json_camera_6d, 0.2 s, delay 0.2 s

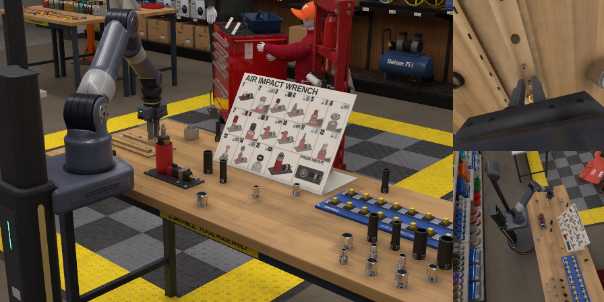R -279 -60 2585, 1 95 32, 68 -24 69, 17. Base. Camera 833, 0 -95 -33
{"arm": {"position": [-0.279, -0.060, 2.585], "rotation": [-0.729, -0.217, 0.649, 0.685, -0.240, 0.688], "gripper": 0.017}, "base": [0.000, 0.000, 0.000]}

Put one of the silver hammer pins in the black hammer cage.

{"arm": {"position": [-0.280, -0.054, 2.587], "rotation": [-0.729, -0.219, 0.649, 0.685, -0.242, 0.687], "gripper": 0.017}, "base": [0.000, 0.000, 0.000]}
